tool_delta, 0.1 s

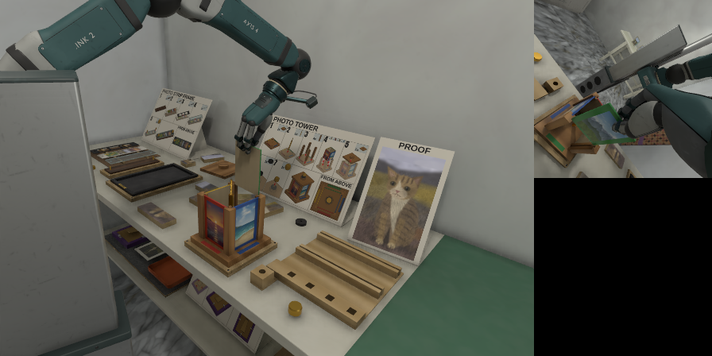R -33 256 800, -24 96 14, -62 -4 -78, 0, tips 16 40 125, 22 54 125, 5 53 126. Base. Camera 535, 2 39 92, 100 -5 0

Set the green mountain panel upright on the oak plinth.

R497500502501502501500t501516494i498491496m500493496 B500500500
